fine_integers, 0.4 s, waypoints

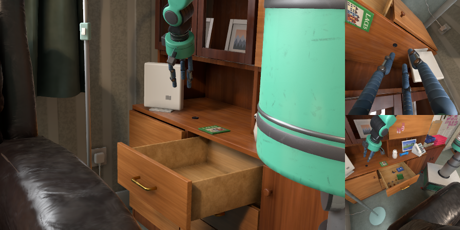R 985 458 311, 52 3 -85, -48 84 -26, 46. Camera -642 167 574, 95 19 -23, 20 -98 2
98500,45844,31067,-7561,24945,-1745,4617

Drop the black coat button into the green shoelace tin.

106374,43637,29594,-7765,25076,-1532,4616
